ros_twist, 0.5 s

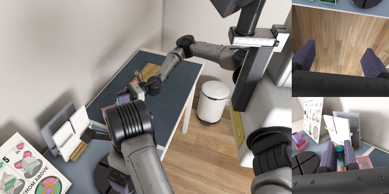R 559 -120 186, 82 58 0, 58 -82 -1, 18. L 401 299 364, 2 0 -100, -32 -95 -1, 94. Base. Camera 322 538 834, 13 -72 -68, -99 -16 -1

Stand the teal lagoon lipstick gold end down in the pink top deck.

right_twist: {linear: {x: 0.011, y: 0.007, z: -0.031}, angular: {x: 0.00, y: 0.00, z: 0.00}}
right_gripper: {position: 0.012}
left_twist: {linear: {x: 0.000, y: 0.000, z: 0.000}, angular: {x: 0.00, y: 0.00, z: 0.00}}
left_gripper: {position: 0.094}
cmd_vel: {linear: {x: 0.000, y: 0.000}, angular: {z: 0.000}}
